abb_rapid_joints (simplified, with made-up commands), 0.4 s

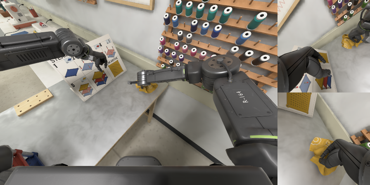R joints 90 15 -117 87 50 -63 99, 583 -26 41, 0 0 -100, 99 -13 0, 0, tips 13 33 103, 14 46 104, 6 38 53, -8 36 47, -18 35 43. L joints 114 54 -113 106 84 -50 31, 561 194 223, 0 0 -100, -91 42 0, 14, tips 13 -21 105, 13 -58 106, 5 -36 62, -8 -34 56, -18 -33 50. Torso joints 700. Base. Head 0 52. Camera 129 1 562, 61 0 -79, 0 -100 0
T_ROB_R: MoveAbsJ [90.2,15.1,-116.5,87.3,49.8,-63.1,98.9], v10, fine, tool0;
T_ROB_R: g_MoveTo 0.0;
T_ROB_R: Set_thumb [13.2,33.5,103.2];
T_ROB_R: Set_index [13.9,45.5,103.9];
T_ROB_R: Set_middle [5.8,38.0,52.7];
T_ROB_R: Set_ring [-8.2,36.1,47.0];
T_ROB_R: Set_little [-18.4,35.3,43.0];
T_ROB_L: MoveAbsJ [113.8,53.8,-113.3,105.6,83.8,-49.6,31.4], v10, fine, tool0;
T_ROB_L: g_MoveTo 13.6;
T_ROB_L: Set_thumb [12.8,-20.9,104.7];
T_ROB_L: Set_index [12.7,-57.9,105.6];
T_ROB_L: Set_middle [5.2,-36.3,62.2];
T_ROB_L: Set_ring [-8.2,-33.7,55.6];
T_ROB_L: Set_little [-17.9,-32.6,50.2];
Set_torso [699.5];
Set_base [0.0,0.0,0.0];
Set_head [-0.1,52.0];

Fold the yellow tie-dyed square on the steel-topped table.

T_ROB_R: MoveAbsJ [90.5,15.5,-116.5,88.0,49.8,-63.1,98.6], v10, fine, tool0;
T_ROB_R: Set_thumb [14.1,40.1,100.9];
T_ROB_R: Set_index [14.9,39.6,101.6];
T_ROB_R: Set_middle [5.8,37.5,53.0];
T_ROB_R: Set_ring [-8.2,35.6,46.7];
T_ROB_R: Set_little [-17.9,34.5,43.6];
T_ROB_L: g_MoveTo 13.8;
T_ROB_L: Set_thumb [13.0,-20.6,104.8];
T_ROB_L: Set_index [12.6,-57.9,105.6];
T_ROB_L: Set_middle [5.1,-36.4,62.4];
T_ROB_L: Set_ring [-8.3,-33.7,55.6];
T_ROB_L: Set_little [-17.7,-32.7,50.3];
Set_head [0.0,52.0];
